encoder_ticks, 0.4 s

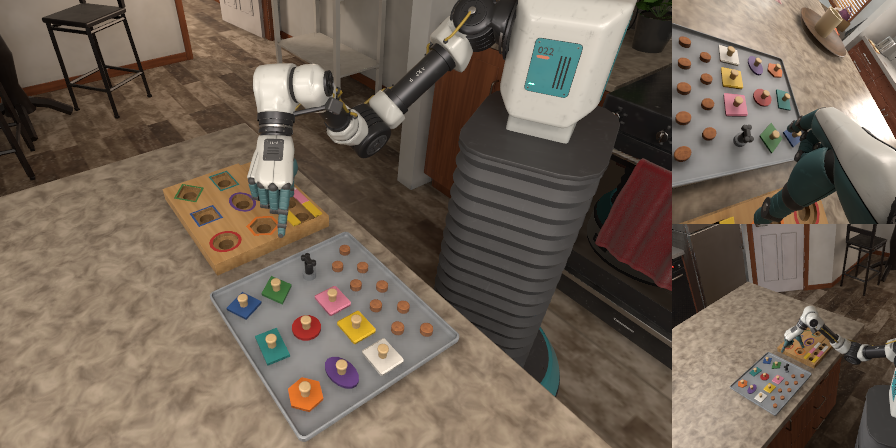R joints 39 29 100 46 -101 -14, 547 -332 122, 0 0 -100, 89 46 0, 72, tips 15 -12 123, 16 105 124, 6 44 75, -10 40 66, -21 39 59. Torso joints 376. Base. Camera 1086 105 662, -66 -40 -64, -51 86 -1
2489,2381,3188,2573,903,1888,72,15,-12,123,16,105,124,6,44,75,-10,40,66,-21,39,59,376,0,0,2048

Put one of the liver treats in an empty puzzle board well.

2475,2370,3240,2548,881,1944,49,15,5,124,16,87,125,6,44,75,-10,40,66,-21,39,59,376,0,0,2048
